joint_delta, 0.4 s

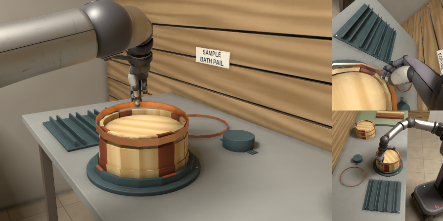R joints 105 30 70 64 -72 -61 -10, 624 -117 131, -16 -18 -97, 76 61 -24, 0, tips 12 34 104, 20 43 104, 5 45 105, -9 36 47. Torso joints 726. Base. Camera -98 -646 380, 82 50 -29, 52 -85 0

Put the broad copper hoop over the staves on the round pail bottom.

R498505499507499507501500t508541469i495482490m498479485r500500500
